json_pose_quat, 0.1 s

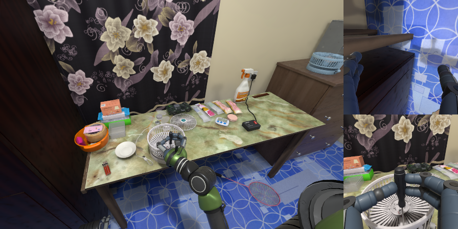R 559 -155 882, 99 -12 -2, -12 -99 1, 9, tips 0 -13 127, 12 14 131, -12 13 131. L 412 216 439, 50 -1 -87, -86 2 -50, 126, tips 0 75 145, 12 -74 147, -12 -74 147. Camera 114 -25 1354, 76 -23 -61, -29 -96 0
{"right": {"position": [0.559, -0.155, 0.882], "rotation": [0.044, 0.713, -0.041, 0.698], "gripper": 0.009, "thumb": [0.000, -0.013, 0.127], "index": [0.012, 0.014, 0.131], "middle": [-0.012, 0.013, 0.131]}, "left": {"position": [0.412, 0.216, 0.439], "rotation": [0.182, -0.674, 0.692, -0.185], "gripper": 0.126, "thumb": [0.000, 0.075, 0.145], "index": [0.012, -0.074, 0.147], "middle": [-0.012, -0.074, 0.147]}}

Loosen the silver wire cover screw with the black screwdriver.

{"right": {"position": [0.555, -0.157, 0.886], "rotation": [0.133, 0.697, -0.129, 0.693], "gripper": 0.000, "thumb": [0.000, -0.001, 0.120], "index": [0.012, 0.001, 0.123], "middle": [-0.012, 0.000, 0.123]}, "left": {"position": [0.413, 0.216, 0.439]}}
